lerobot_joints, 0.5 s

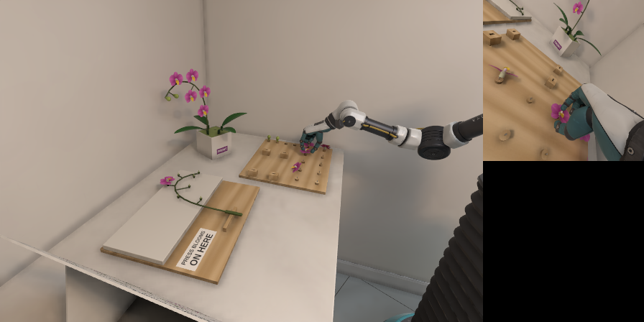R joints 25 37 84 29 -62 8, 572 -495 844, 13 -4 -99, 97 -19 13, 13, tips 15 27 124, 15 66 125, 7 43 74, -10 40 66, -22 39 59. Torso joints 306. Base. Camera 696 599 1333, 13 -88 -46, -99 -16 2
{"j1.pos": 25.2, "j2.pos": 36.7, "j3.pos": 83.6, "j4.pos": 28.9, "j5.pos": -62.1, "j6.pos": 7.8, "grip.pos": 13, "thumb_x.pos": 15.3, "thumb_y.pos": 27.0, "thumb_z.pos": 124.2, "index_x.pos": 14.9, "index_y.pos": 66.4, "index_z.pos": 125.4, "middle_x.pos": 6.5, "middle_y.pos": 43.2, "middle_z.pos": 74.1, "ring_x.pos": -9.8, "ring_y.pos": 40.3, "ring_z.pos": 65.6, "little_x.pos": -21.6, "little_y.pos": 38.7, "little_z.pos": 59.3, "t1.pos": 305.5, "forward.pos": 0.0, "left.pos": 0.0, "turn_left.pos": 0.0}

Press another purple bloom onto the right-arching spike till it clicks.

{"j1.pos": 25.2, "j2.pos": 36.7, "j3.pos": 83.6, "j4.pos": 29.0, "j5.pos": -62.1, "j6.pos": 7.8, "grip.pos": 4, "thumb_x.pos": 15.4, "thumb_y.pos": 34.8, "thumb_z.pos": 124.3, "index_x.pos": 15.6, "index_y.pos": 62.8, "index_z.pos": 125.7, "middle_x.pos": 6.5, "middle_y.pos": 43.3, "middle_z.pos": 74.3, "ring_x.pos": -9.9, "ring_y.pos": 40.2, "ring_z.pos": 65.2, "little_x.pos": -21.4, "little_y.pos": 38.7, "little_z.pos": 59.3, "t1.pos": 305.5, "forward.pos": 0.0, "left.pos": 0.0, "turn_left.pos": 0.0}
